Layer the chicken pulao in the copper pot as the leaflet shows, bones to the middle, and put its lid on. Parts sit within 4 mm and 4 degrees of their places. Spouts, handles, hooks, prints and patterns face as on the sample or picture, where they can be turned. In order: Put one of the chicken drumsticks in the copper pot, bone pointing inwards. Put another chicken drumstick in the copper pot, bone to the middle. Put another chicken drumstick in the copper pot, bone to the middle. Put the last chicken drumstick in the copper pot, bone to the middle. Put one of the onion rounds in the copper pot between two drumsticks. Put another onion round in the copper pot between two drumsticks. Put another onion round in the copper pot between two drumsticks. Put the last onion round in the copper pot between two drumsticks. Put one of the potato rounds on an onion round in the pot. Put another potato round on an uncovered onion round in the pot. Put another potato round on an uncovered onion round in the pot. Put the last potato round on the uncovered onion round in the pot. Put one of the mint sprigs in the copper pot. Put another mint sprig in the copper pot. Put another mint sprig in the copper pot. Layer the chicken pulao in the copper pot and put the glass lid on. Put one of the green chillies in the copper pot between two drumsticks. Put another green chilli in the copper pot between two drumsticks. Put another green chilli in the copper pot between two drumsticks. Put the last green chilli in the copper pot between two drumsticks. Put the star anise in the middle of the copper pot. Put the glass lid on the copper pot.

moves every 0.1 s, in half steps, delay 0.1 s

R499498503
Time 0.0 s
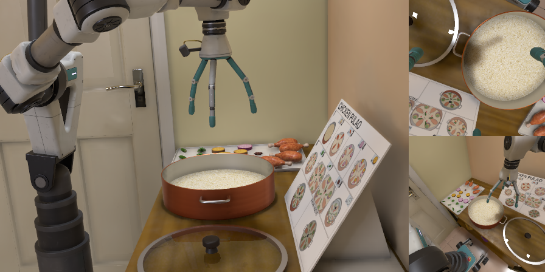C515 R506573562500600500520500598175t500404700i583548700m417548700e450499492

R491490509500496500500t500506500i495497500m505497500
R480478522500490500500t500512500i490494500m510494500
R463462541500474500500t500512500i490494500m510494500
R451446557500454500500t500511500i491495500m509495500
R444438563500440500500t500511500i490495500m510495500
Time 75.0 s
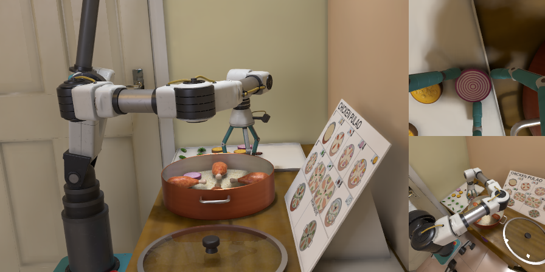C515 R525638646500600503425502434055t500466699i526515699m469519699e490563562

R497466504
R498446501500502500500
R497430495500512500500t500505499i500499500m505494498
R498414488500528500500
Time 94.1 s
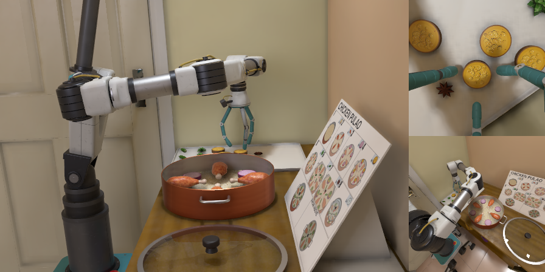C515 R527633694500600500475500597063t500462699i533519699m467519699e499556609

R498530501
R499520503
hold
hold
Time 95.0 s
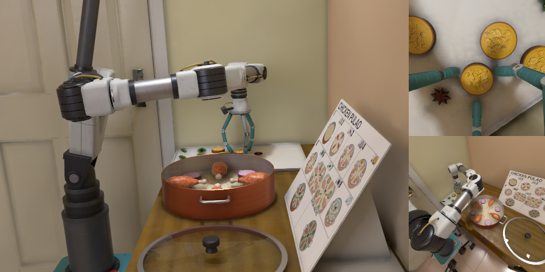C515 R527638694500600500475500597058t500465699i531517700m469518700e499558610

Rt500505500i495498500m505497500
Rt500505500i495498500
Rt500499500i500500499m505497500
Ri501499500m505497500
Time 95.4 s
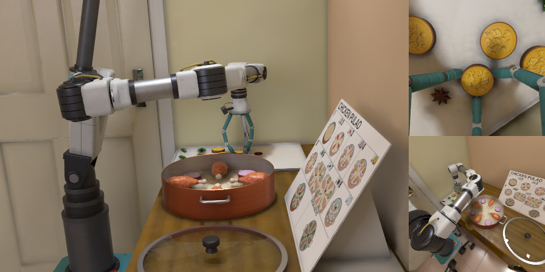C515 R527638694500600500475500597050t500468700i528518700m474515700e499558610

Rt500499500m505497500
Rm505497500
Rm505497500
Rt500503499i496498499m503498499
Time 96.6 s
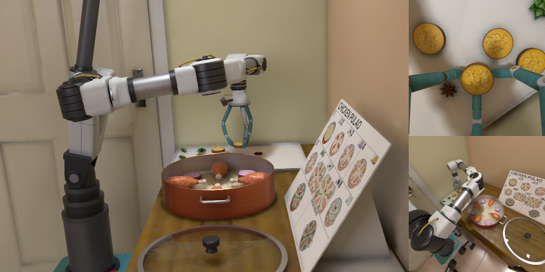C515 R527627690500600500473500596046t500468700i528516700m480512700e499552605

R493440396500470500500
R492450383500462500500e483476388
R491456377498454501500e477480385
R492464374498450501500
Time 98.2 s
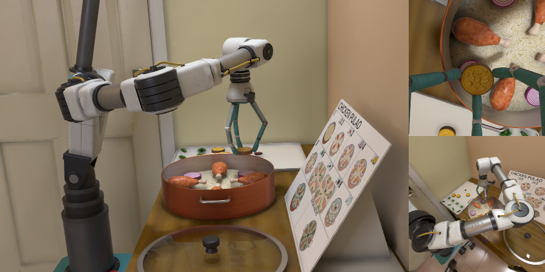C515 R523611602500600500401500515046t500468700i528516700m480512700e467551534

R492502370500454500500
R493506376500462500500i493494498m507497498
R494510387498472501500
R494514407498482501500e447510466
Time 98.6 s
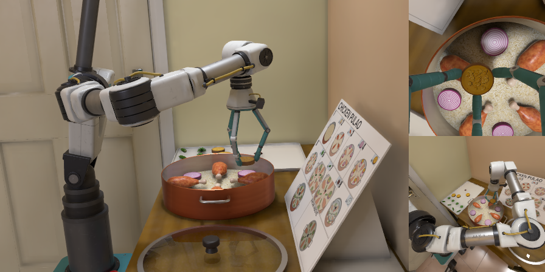C515 R522612580500600501400500491046t500468700i529516700m480512700e455555524

R495516429497490499500
R496516452
R497512474
R499508489
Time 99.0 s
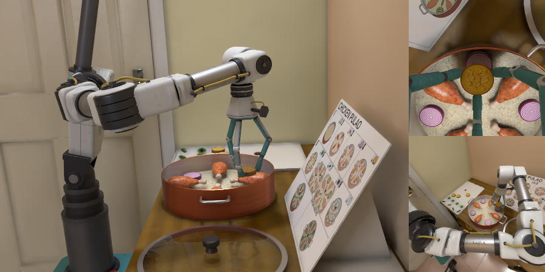C515 R522615569500600500401500486046t500468700i529516700m480512699e449556520

Ri492496498m506496498
hold
R497498504
hold
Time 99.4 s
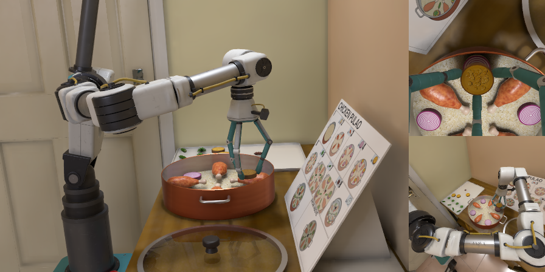C515 R522616569500600499401500486046t500468700i529516700m480512699e449556520

hold
R497510504
R497524504
R497542504
R497550504500502500500
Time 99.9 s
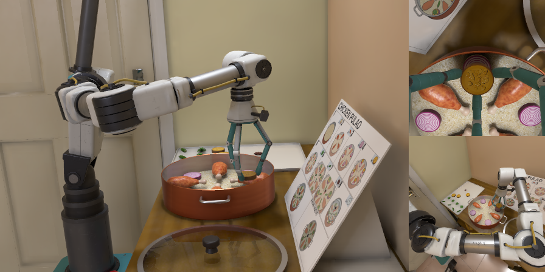C515 R522618569500600499401500486046t500468700i529516700m480512699e448557520

R497548504
R497538504
R497526504
R498514501
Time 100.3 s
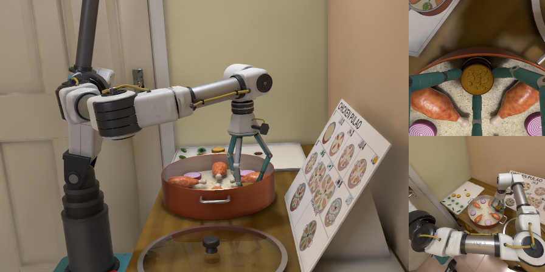C515 R521627569500600499401500487046t500468700i529516700m480512699e448560520

R498506501
hold
hold
Rt500504499i495496499m504497499
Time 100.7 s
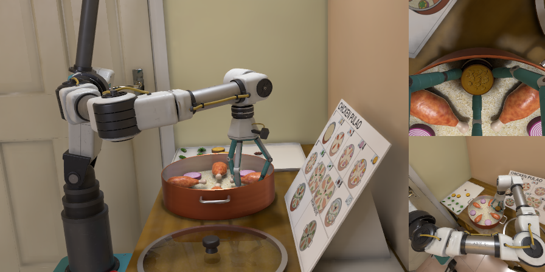C515 R521628569500600499401500487048t500467700i529517700m479512700e448560519

R499496503t500501500i498499500m501499500
Rt500499500i501500500m499500500
R499492503t500499500i501501500m499501500
R498482501t500498500i502501500m498501500
R498470505t500498500i502501500m498501500
R498462526t500497500i503502500m496502500
R501458555500502500500t500499500i501501500m492505500
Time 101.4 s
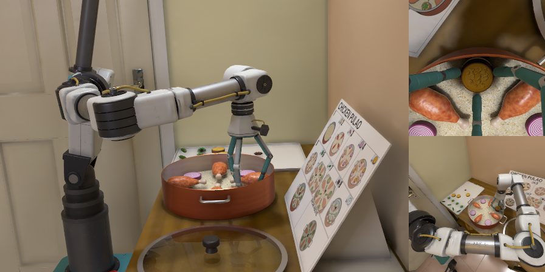C515 R522625570500600500401500487054t500464700i532518700m476514700e449559520

R504458589500506500500i499500500
R507460615500512500500e565478542
R507464631500518500500e576474554
R506468639500522500500
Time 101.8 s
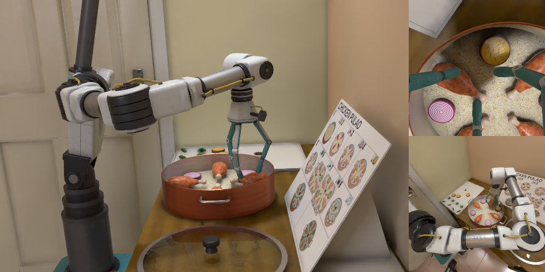C515 R523618588500600500400500493059t500464700i531518700m470518700e459555527

R507472640500524500500
R507478640500526500500
R506482639502526499500
R506486639502526499500e573486585
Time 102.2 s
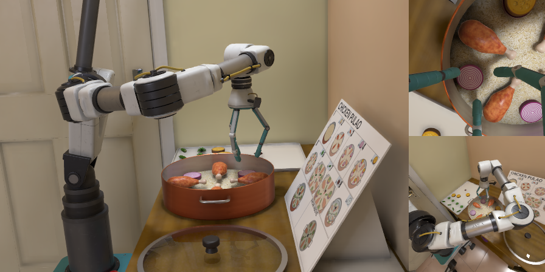C515 R524614612500600499400500509059t500464700i531518700m469518700e474552540

R506490639502524499500e568484590
R507494640500524500500
R507502640502524499500
R507512640502526499500
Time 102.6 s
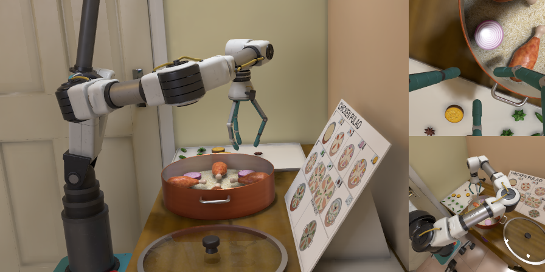C515 R526613636500600500403500523059t500464700i531518700m469518700e486549557

R507524636502526499500
R507536631500524500500
R505552612500518500500
R504562589502514499500
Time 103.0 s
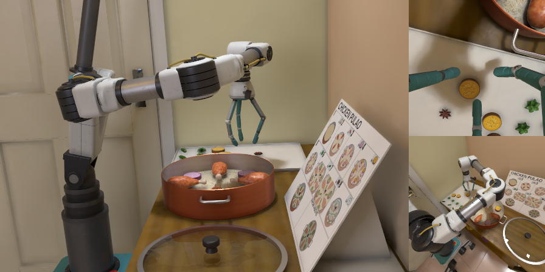C515 R527619658499600499407500537059t500464700i531518700m469518700e495551576

R502562556
R500554532501504497500
R497540515
R499526507
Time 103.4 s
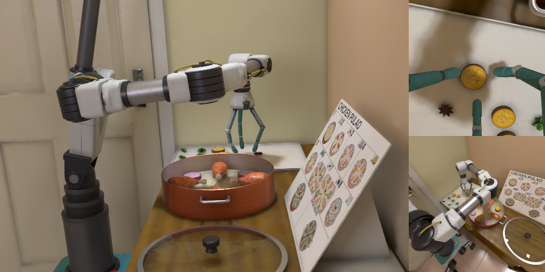C515 R528629666500600500408500540059t500464700i531518700m469518700e497556582

hold
hold
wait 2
R497506502t500497500i503501500m497501500
R497516502
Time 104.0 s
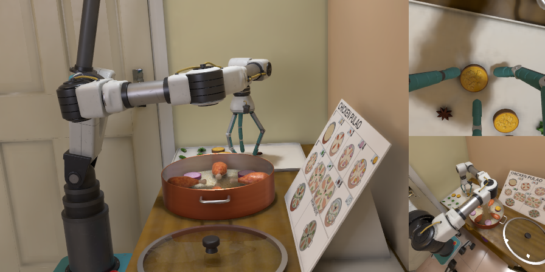C515 R528631666500600500408500540059t500464700i531518700m469518700e497557582

R497528502
R499534503500502500500m499501500
R499530503
R499520503
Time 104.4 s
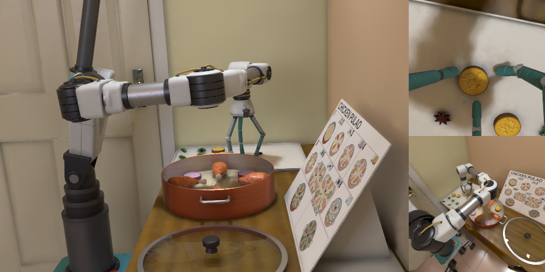C515 R528636666500600500409500540064t500461700i534519700m467519700e497560583

R498508501
hold
hold
hold
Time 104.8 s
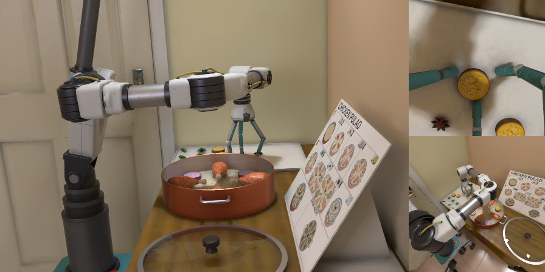C515 R528638666500600500409500541064t500461700i534519700m467519700e497560582

Rt500503500i497499500m503498500
Rt500505500i495498500m505497500
Rt500505500i495497500
Rt500505500i495497500m505497500
Rt500505500i495497500m505497500
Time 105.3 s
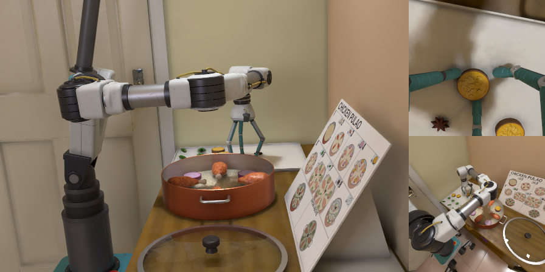C515 R528638666500600500409500541053t500467700i528516700m471517700e497560582

Rt500501500i495497500m500499500
Rt500499500i495497500
Ri495497500
Ri495497500
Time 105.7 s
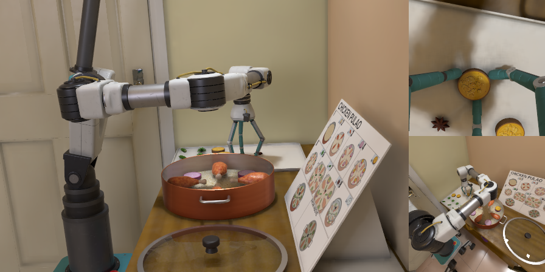C515 R528638666500600500409500541049t500466700i522513700m471517700e497560582

Ri495497500
Rt500504499i497498499m505498499
Rt500507498i493496497m510496497
hold
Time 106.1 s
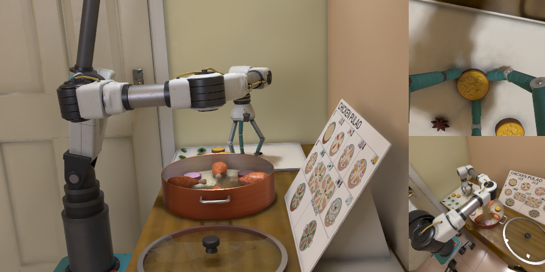C515 R528638666500600500409500541046t500468699i520512700m472516700e497560582

R499486503m508495498
R498472501m507495499
R497450495
R496436484500498500500e493466483
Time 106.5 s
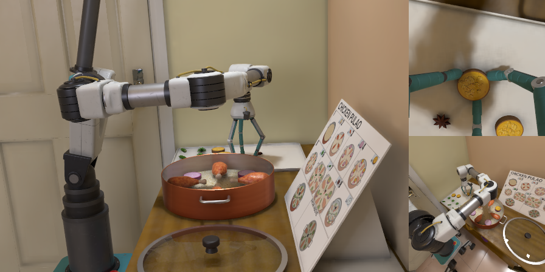C515 R528634666500600500409500541046t500468699i520512699m472516700e497559582

R496426459500496500500e486460462
R495424434500492500500
R492428408500488500500
R491436389500486500500
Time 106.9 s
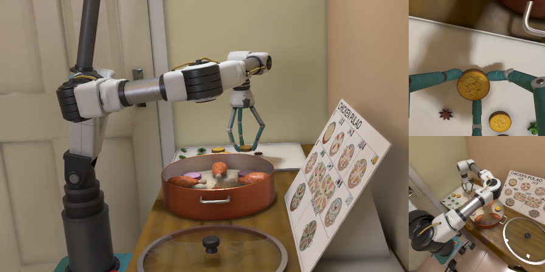C515 R527622656501600500407500537046t500468699i520512699m472516700e494552573

R489446378498486501500
R491456372498486501500
R490466371498486501500
R490474371498486501500
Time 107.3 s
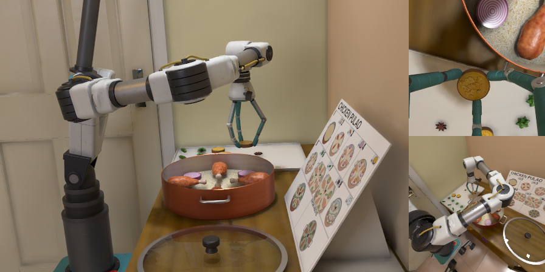C515 R526614634501600500404500529046t500468699i520512699m472516700e485550555

R489484378498488501500
R491494393498490501500
R494508416e452508442
R496516440498496501500i493496498m507494498
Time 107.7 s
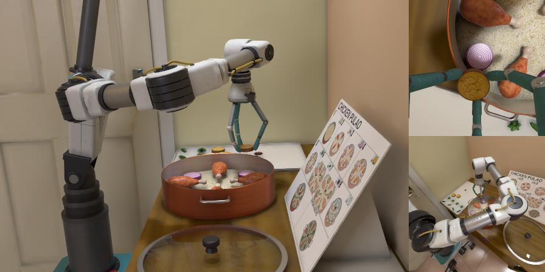C515 R525613614500600500403500523046t500468699i520512699m472516700e475551541

R497516465
R497514486
R498508497
hold
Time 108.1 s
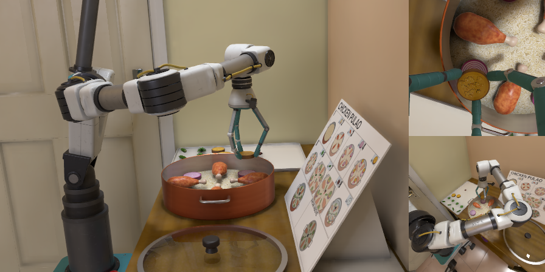C515 R524616609500600500402500522046t500468699i520512699m472516700e472552538

hold
hold
R498510501500498500500
R498524501
R497540499500496500500
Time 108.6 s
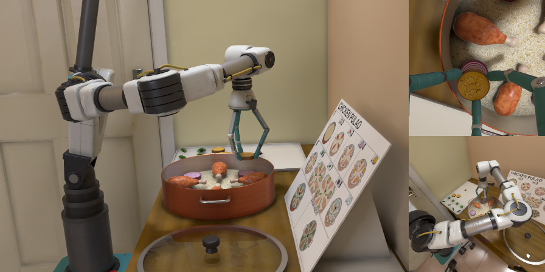C515 R524618609500600500402500522046t500468699i520512699m472516700e472553538

R497550499500496500500
R498548501
R498540501
R497526502
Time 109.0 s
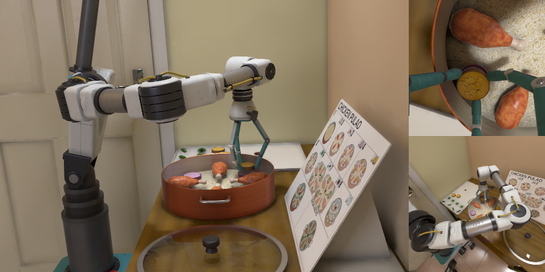C515 R524626609500600500402500520046t500468699i520512699m472516700e472557538

R497514502
hold
hold
Rm508496498
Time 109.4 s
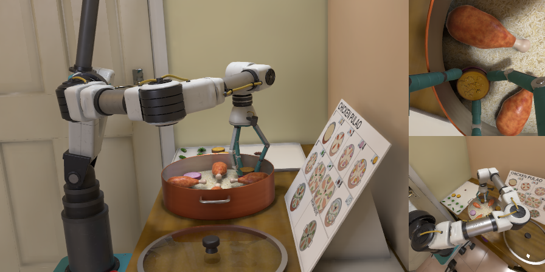C515 R524628609500600500402500520046t500468699i520512699m472516699e472558537

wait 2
Rt500503500i497498499m504498499
R499496503t500499500i499500500m500499500
Ri501500500m499500500
R499492503t500498500i501501500m498501500
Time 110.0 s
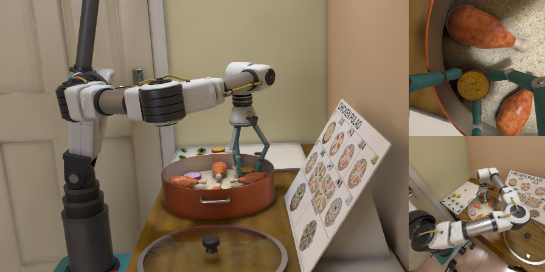C515 R524628609500600500402500520048t500466699i521512699m471516700e472558537

R498482501t500498500i502501500m498501500
R498468501t500497500i503502500m498501500
R497448506500498500500t500498500i506503500m499501500
R495428519500496500500t500501500i508504500
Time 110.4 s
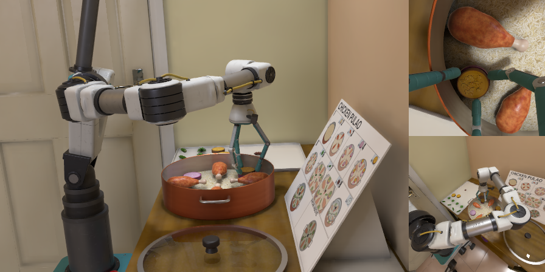C515 R524625609500600500402500520053t500464699i524514699m469517700e472556537

R491418549500490500500t500501500
R484420582500484500500i503502500
R477442611500476500500e547464563
R475468628500472500500
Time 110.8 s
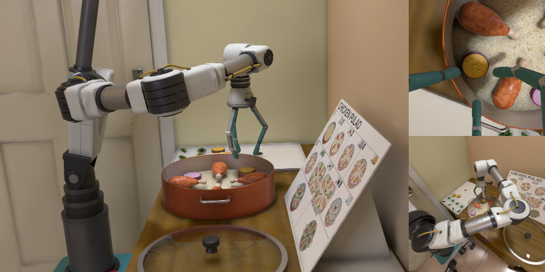C515 R523612618500600500401500513058t500464699i530517700m469518700e477550545

R472494635500470500500
R473510636500470500500
R473522636500468500500
R474530634502468499500
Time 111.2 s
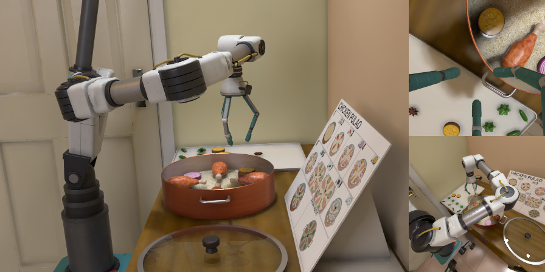C515 R518611640500600500400500495058t500464699i530518700m469518700e488548561

R473538632502468499500
R473542629502470499500
R473546629502470499500
R474548626502470499500
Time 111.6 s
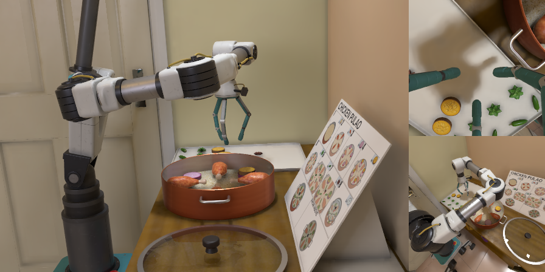C515 R514618663500600500403500477058t500464699i530518700m469518700e495551580

R477550616501474497500
R479548603500482500500e517520589
R483540580500490500500e511516569
R487532560502494499500e507516549
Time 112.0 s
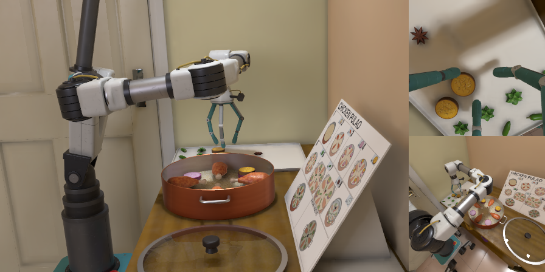C515 R511627683500600500407500463058t500464699i530518700m469518700e499555596

R491522537
R494516522
hold
hold
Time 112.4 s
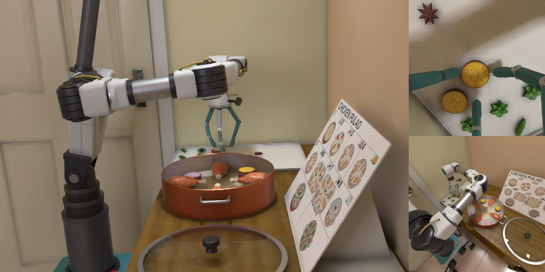C515 R509631689500600500408500461058t500464699i530518700m469518700e499556601

hold
hold
R499506503t500497500i503502500m498502500
R499516503498500501500
R499528503m498501500
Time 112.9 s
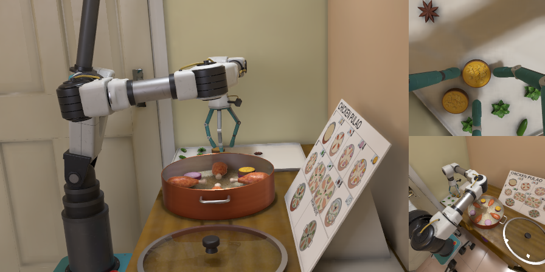C515 R509632689500600501408501461061t500463699i532518699m468519700e500557601

R499532503
R497528504
R497520502
hold
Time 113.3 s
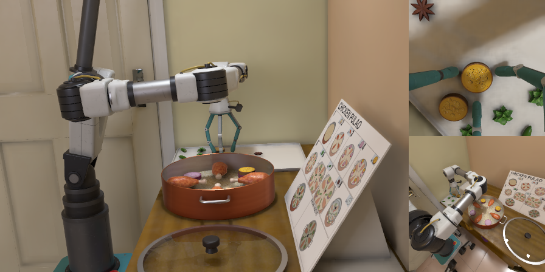C515 R509637689500600500408500461064t500462699i533519699m467519699e500560601

R498504501
hold
hold
hold
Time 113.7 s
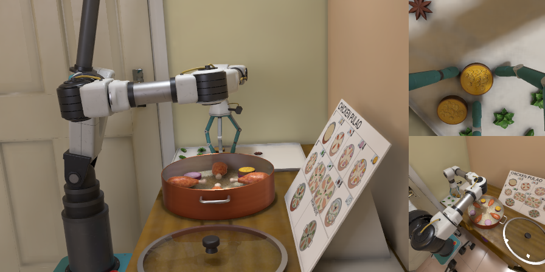C515 R509638689500600500408500461064t500462699i533519699m467519699e500560601

Rt500502500i498498500m502499500
Rt500504500i496497500m504498500
Rt500504500m504498500
Rt500504500i496498500m504498500
Rt500504500i495498500m504497500
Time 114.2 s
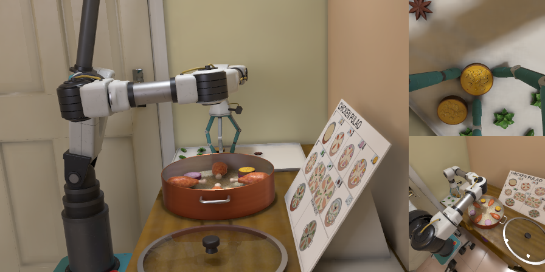C515 R509638689500600500408500461055t500466699i529517700m471517700e500560601

Rt500504500m504497500
Rt500499500i501500500m504497500
Ri501500500m505498500
Rm505498500
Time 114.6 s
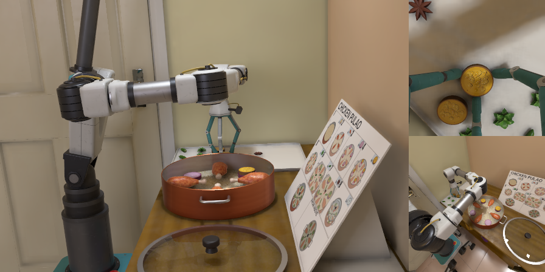C515 R509638689500600500408500461050t500466699i528517700m476513700e500560601

Rm504498500
Rm504497500
Rt500503500i495497499m504498499
R498496501t500506499i492495498m507496498
R498486501
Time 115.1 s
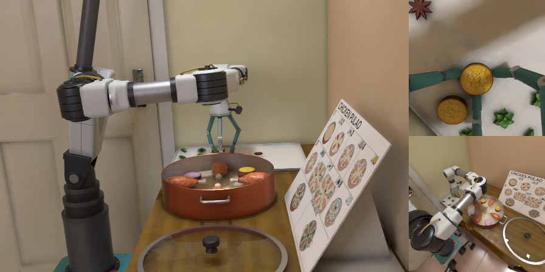C515 R509638689500600500408500461047t500466699i528516700m479512700e500560601

R498472501t500506499m507496498
R497450495499502498500
R493434483500504500500i493496499
R486426455500512500500
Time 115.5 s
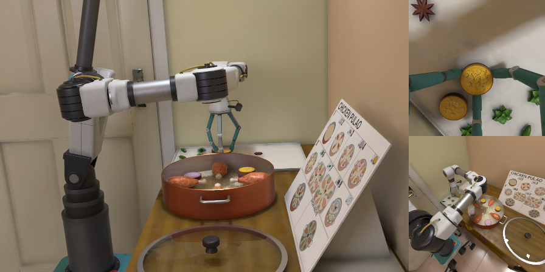C515 R509633689500600500408500462046t500467699i527516699m480512700e499556600

R481428428500522500500
R475436402500538500500
R471444386498550501500
R467454374498562501500
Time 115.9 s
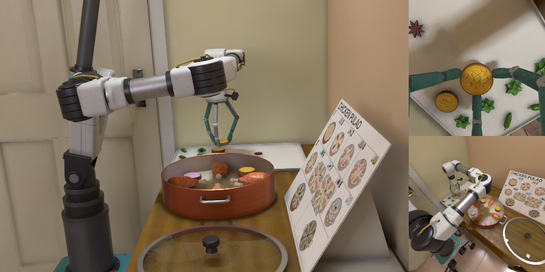C515 R506621676501600500403501476046t500467699i527516700m480512700e497550585

R466460370498568501500
R464466369498572501500
R466472368498574501500e438484372
R466476368498574501500
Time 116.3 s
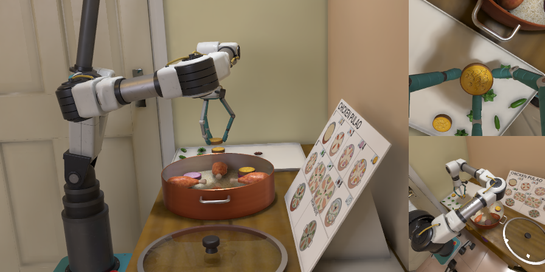C515 R501615653501600500401501517046t500467699i527516700m480512700e488547562

R466480368498574501500
R465482366498574501500
R465486366498574501500
R465488366498574501500
